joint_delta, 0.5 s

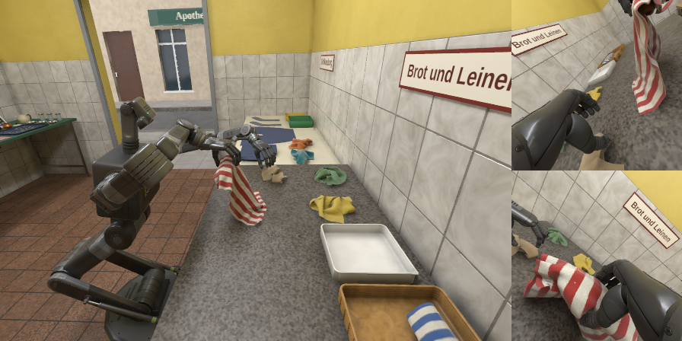R joints 138 33 -91 123 -112 90 -90, 480 -68 220, 37 0 -93, 93 0 37, 59, tips 16 -1 124, 21 74 126, 4 72 126, -13 70 122, -27 68 109. L joints 92 48 -64 81 113 -55 -35, 628 168 104, 20 -36 -91, -45 79 -41, 50, tips 15 -14 125, 21 -79 125, 4 -79 125, -13 -80 122, -28 -81 109. Torso joints 169. Base. Camera 564 -1005 604, 1 91 -41, 100 -3 -3

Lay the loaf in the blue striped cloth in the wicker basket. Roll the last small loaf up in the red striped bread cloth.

R574503534501512521485485t500516501i500492499m500495499r500498499l499500500 L500500500500500500500501t500500500i500500500m500500500r500500500l500500500 B500500500
